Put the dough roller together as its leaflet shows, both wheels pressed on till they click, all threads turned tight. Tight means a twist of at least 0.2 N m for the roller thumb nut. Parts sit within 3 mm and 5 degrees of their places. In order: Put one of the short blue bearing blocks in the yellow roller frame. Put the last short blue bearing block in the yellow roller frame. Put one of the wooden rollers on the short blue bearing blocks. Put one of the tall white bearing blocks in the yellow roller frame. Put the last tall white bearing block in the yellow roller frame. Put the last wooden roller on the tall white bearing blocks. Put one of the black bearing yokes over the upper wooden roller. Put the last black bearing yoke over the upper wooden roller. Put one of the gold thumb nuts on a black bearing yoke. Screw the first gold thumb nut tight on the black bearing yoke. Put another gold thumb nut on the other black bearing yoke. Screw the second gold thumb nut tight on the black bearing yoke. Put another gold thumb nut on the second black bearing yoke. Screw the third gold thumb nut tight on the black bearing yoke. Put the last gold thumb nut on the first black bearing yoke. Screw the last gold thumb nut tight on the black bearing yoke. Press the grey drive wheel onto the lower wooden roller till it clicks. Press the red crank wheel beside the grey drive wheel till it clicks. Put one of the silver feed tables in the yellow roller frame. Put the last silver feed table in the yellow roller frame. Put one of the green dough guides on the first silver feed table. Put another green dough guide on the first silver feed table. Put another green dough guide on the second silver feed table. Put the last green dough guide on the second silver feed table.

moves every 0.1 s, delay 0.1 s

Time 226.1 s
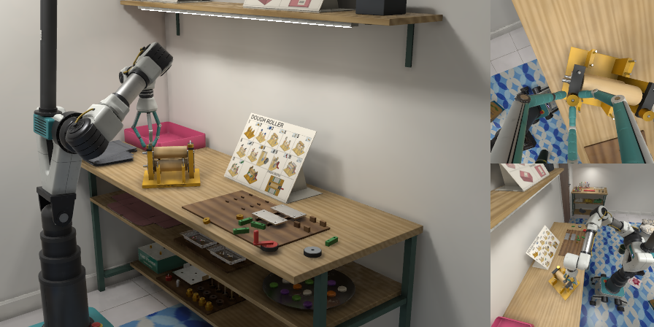C517 R398675877500600500599500490029t500479699i518511700m482511699e421576792

R499499500500420500500m499500500e521526501
R499499500500419500500
R499500500500419500500e516525503
R499500500500419500500
R499500500500419500500e513523502
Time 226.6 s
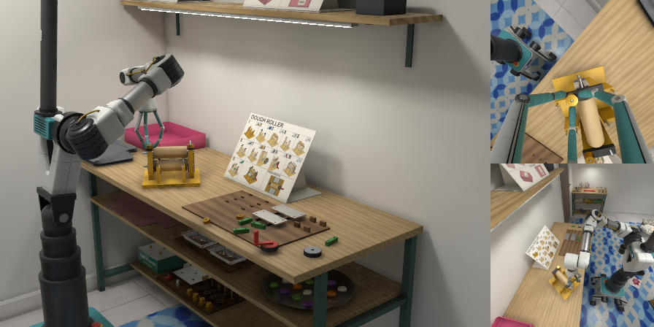C517 R398675877500600500555500583030t500478699i519511700m481511699e430586792

R499500499500419500500
R499500499500419500500e510522503
R498500500500420500500
R499500500500420499500e508521503
R499500500500420499500
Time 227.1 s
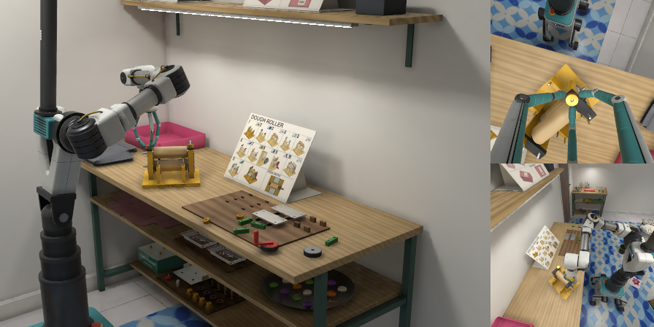C517 R398675877500600500451500587031t500478699i519511700m481511699e435595793

R498499500500419499500e505518503
R498500500500419500500
R499500500500419500500e504517503
R499500500500419500500
R499500500500419500500e502514503
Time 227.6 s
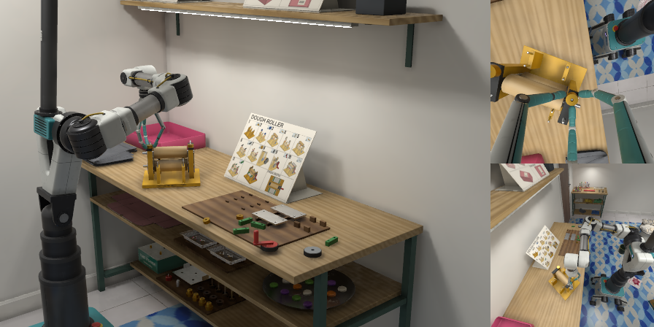C517 R399675877500600500400500497031t500478699i519511700m481511699e437602794

R498500500500419500500
R499500500500423499500
R499500500500444499500
R498500500500467500500e500504501
hold
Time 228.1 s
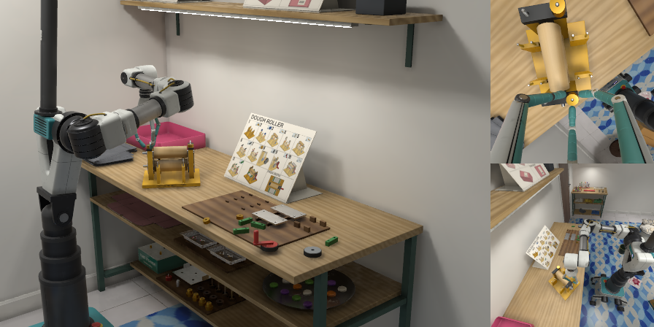C517 R399675877500600500452500413031t500478699i519511700m481511699e438608794

hold
hold
hold
R499500500500501499500t500502500i497498500m502499500
R499500500500502499500t500504500i495497500m504497500
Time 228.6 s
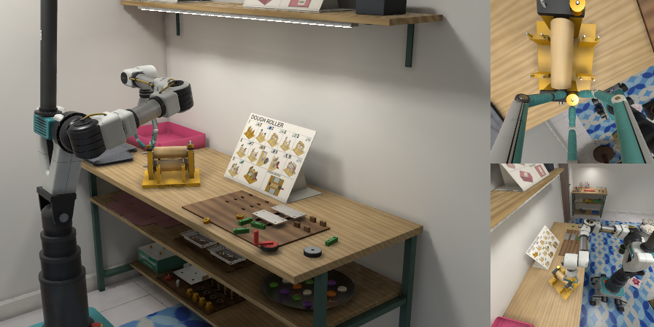C517 R398675877499600500463500407030t500478699i519511700m481511699e438608794

R499500500500504500500t500504500
R499500500500506500500t500504500i495497500m504498500
R499500500500509500500t500504500i500500499m501500500
R498500500500516500500t500501500i497499499m502499499
R498500500500533500500t500506498i490495496m509494496
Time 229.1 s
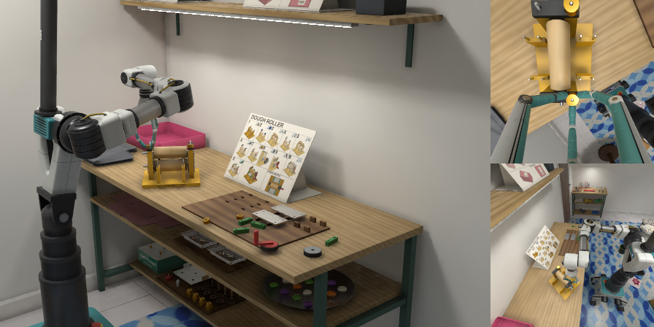C517 R399675877500600500456500410023t500483700i516509700m484510700e438607794

R498500500500552500500t500511496i483490494m516490494e499494499
R499500500500566500500t500510496i485492494m513491495
R499500500500572500500i485493495e497487499
R499500500500575500500m511491496
R499500500500576499500i486493495e496485498
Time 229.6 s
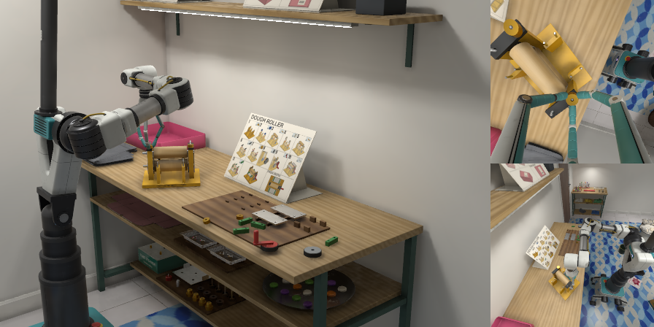C517 R399675877500600500407500463020t500484699i514508699m486509699e438605794

R498500500500576500500t500510497i485492495m513490495
R498500500500576500500t500512496i483491494m515489494e495484499
R498500500500576500500t500513496i481490493m517488493
R499500500500576500500t500514496i481490493e493482498
R499500500500576500500t500513496i484490494m516489494
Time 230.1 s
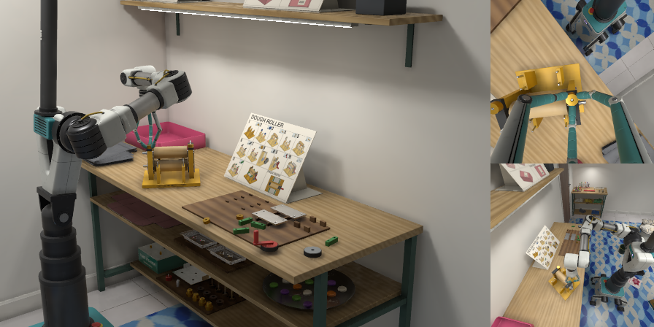C517 R399675877500600500421500561019t500483699i513508699m486508699e436599793

R499500500500576500500t500515495i483489493m518488493
R499499500500576500500e491482499
R498500499500576500500
R498500499500577500500t500514495m517488493e488479500
R498500499500577500500
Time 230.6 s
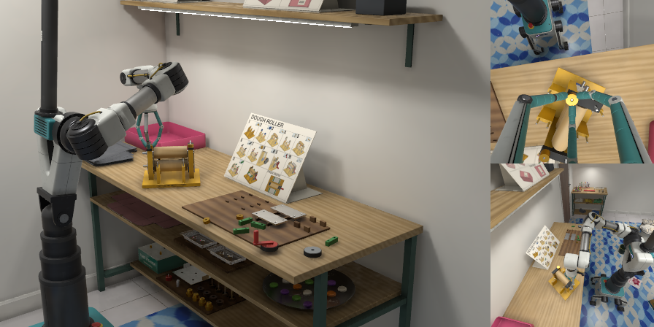C517 R399675877500600500511500599019t500484699i513508699m486508699e433591793

R498500500500576500500e485478499
R498500500500576500500
R498500500500576500500e482478500
R498500500500576500500
R498500500500576500500e479477499
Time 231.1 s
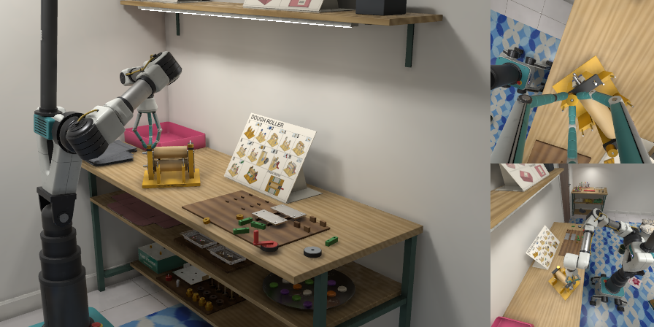C517 R399675877500600500591500541019t500484698i513508699m486508699e427583792

R498500500500576500500
R498500500500576500500e474478501
R498500500500573500500
R498499500500554500500i483487493m517486493
hold
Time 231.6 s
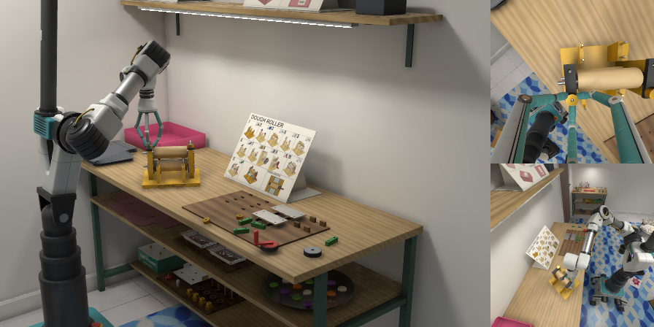C517 R399675877500600500583500444019t500484698i513508699m486508699e418574792

hold
hold
hold
hold
R498500501500499500500t500510497i486491495m513490495
R498499501500498500500t500504499i495497498m504497498
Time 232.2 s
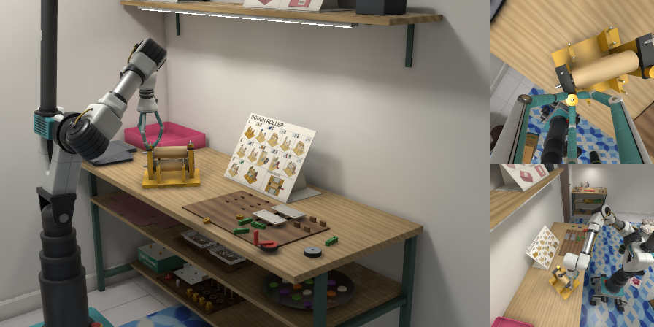C517 R399675877500600500572500430019t500484698i514508699m486508699e415572792

R498499501500495500500t500499500i501500500m499500500
R498499500500492500500t500499500i501500500m499500500
R499499500500483500500t500498500i502500500m499500500
R499500500500473500500t500497500i502500500m498501500e510508500
R499500500500455500500
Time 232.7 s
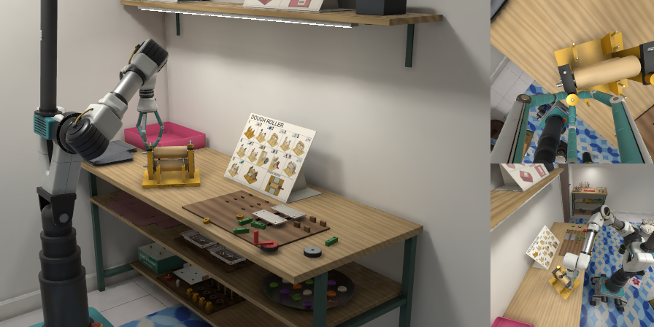C517 R398675877499600500579500439024t500482699i516510700m484509699e416572792

R499500500500439500500t500500499
R498500500500427500500t500500501i502501500m499501500e525524499
R499500500501422500500t500499501m499501500
R499500500501420500500t500498501e522525501
R499500500500420500500
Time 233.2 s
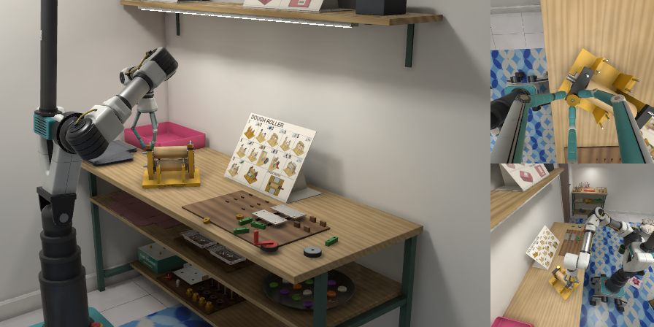C517 R398675877500600500598500521029t500480699i519510700m482511699e424579792

R500500500500419499500e518526502
R499500500500419500500e516525502
R499500500500419500500
R498500500500419500500e512524503
R498500500500419500500
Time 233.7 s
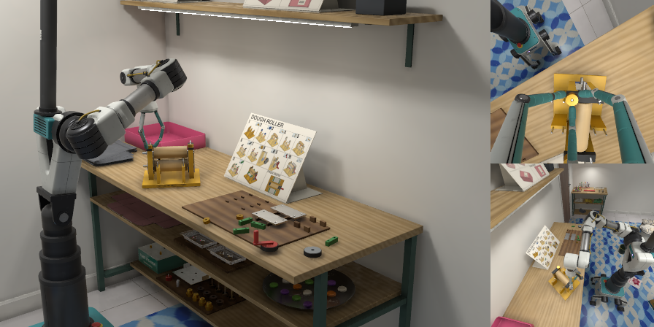C517 R399675877500600500526500596030t500479699i519511700m482511699e432589792

R499500500500419500500e509522504
R499500500500419500500
R499499500500419500500e508519502
R499500499500419499500
R500500500500419499500e506519502
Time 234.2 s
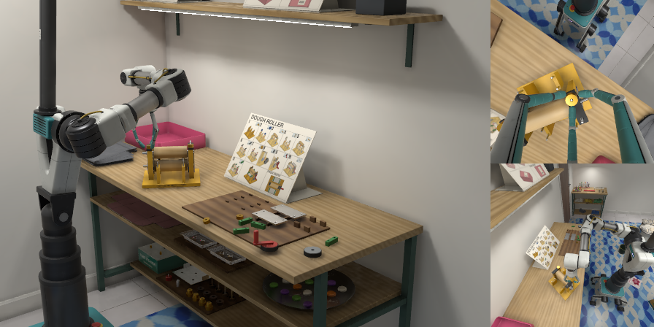C517 R398675877500600500426500567030t500479699i519511700m482511699e436597793

R499500500500419500500e505518502
R498500500500419500500
R498500500500419500500e503514502
R498500500500419500500
R499500500500419500500
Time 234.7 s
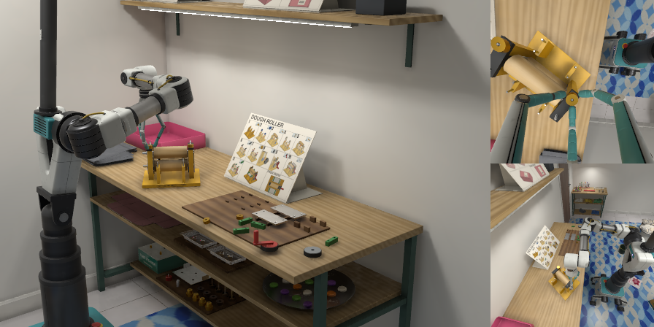C517 R399675877500600500406500465030t500479699i519511700m482511699e438604794

R499500500500422500500e502513502
R499500500500443500500
R498500500501467499500
hold
hold
